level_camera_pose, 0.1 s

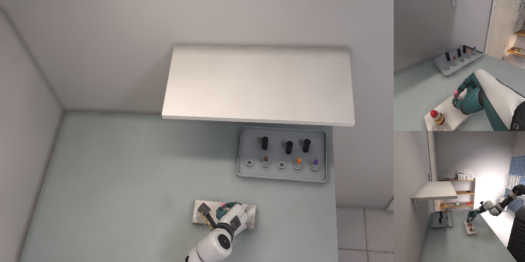R -42 1351 549, -32 76 57, 88 2 47, 3, tips 16 33 124, 16 58 126, 6 45 63, -10 43 56, -22 42 51. Base. Camera 1438, -8 85 52, 100 10 0
R489838387468576557588502547003t500500500i500500500m500500500r500500500l500500500 B500500500

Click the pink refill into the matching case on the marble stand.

R489842387468576557588502547000t506543476i509459474m500500502r500499502l501500501
